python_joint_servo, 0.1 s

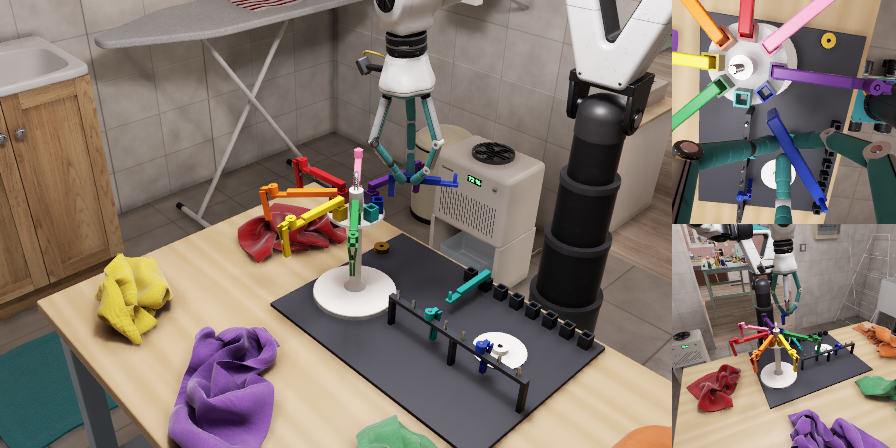R joints 107 38 -108 117 101 -75 -79, 510 -92 257, -3 7 -100, -90 44 5, 12, tips 0 -11 198, 13 8 200, -9 5 198. Torso joints 488. Base. Camera 1308 514 803, -61 -58 -54, -69 72 0
arm.servo_j([1.873, 0.670, -1.889, 2.035, 1.767, -1.300, -1.380])
arm.gripper.move(0.012)
arm.move_thumb(0.000, -0.011, 0.198)
arm.move_index(0.013, 0.008, 0.200)
arm.move_middle(-0.009, 0.005, 0.198)
torso.move(0.488)
base.move(0.000, 0.000, 0.000)

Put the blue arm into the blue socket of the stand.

arm.servo_j([1.867, 0.697, -1.884, 2.016, 1.767, -1.324, -1.544])
arm.gripper.move(0.000)
arm.move_thumb(0.000, -0.008, 0.198)
arm.move_index(0.007, 0.004, 0.198)
arm.move_middle(-0.007, 0.007, 0.198)
